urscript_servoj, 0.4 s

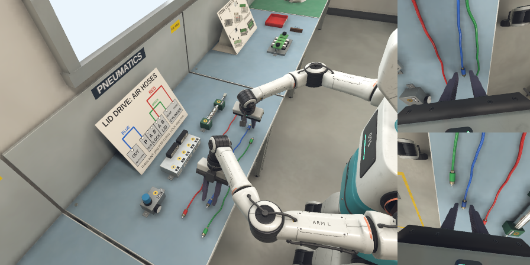R joints 81 24 -90 71 -111 100 -41, 553 -238 33, -1 -36 -93, 100 -4 0, 34. L joints 80 19 -87 66 -114 101 -45, 565 210 32, 1 37 -93, -100 2 0, 34. Torso joints 348. Base. Camera 355 599 932, 34 -57 -75, -89 -44 -7
servoj([1.4161, 0.4172, -1.5715, 1.2324, -1.9298, 1.7448, -0.7207]) # right
rq_move(188) # right
servoj([1.3899, 0.3234, -1.5229, 1.1465, -1.9882, 1.7618, -0.7823]) # left
rq_move(187) # left
set_torso([0.348])
set_base([0.000, 0.000, 0.0000])

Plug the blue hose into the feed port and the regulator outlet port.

servoj([1.3911, 0.4131, -1.5822, 1.2211, -1.9447, 1.7131, -0.7218]) # right
servoj([1.3655, 0.3218, -1.5348, 1.1395, -2.0032, 1.7296, -0.7793]) # left
